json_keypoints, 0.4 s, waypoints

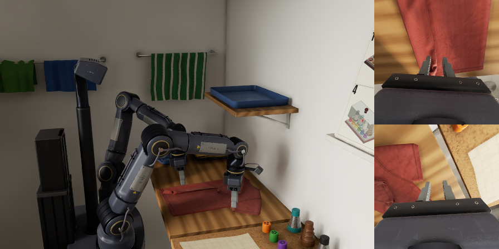R 517 -216 73, 0 0 -100, -45 -89 0, 31. L 364 22 75, 13 0 -99, -20 -98 -2, 30. Base. Camera 69 -1358 729, 22 94 -27, 97 -23 -1
{"right": {"points": [516.9, -216.2, 192.9, 528.3, -193.1, 72.9, 505.0, -238.7, 72.8]}, "left": {"points": [349.2, 22.4, 193.6, 359.5, -2.1, 74.0, 369.2, 46.5, 75.2]}, "base": [0.0, 0.0, 0.000]}

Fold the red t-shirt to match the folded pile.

{"right": {"points": [600.9, -194.0, 165.2, 613.4, -171.6, 45.2, 587.9, -216.0, 45.2]}, "left": {"points": [301.2, -76.1, 171.0, 305.2, -100.3, 50.9, 307.5, -50.7, 51.3]}, "base": [0.0, 0.1, 0.000]}
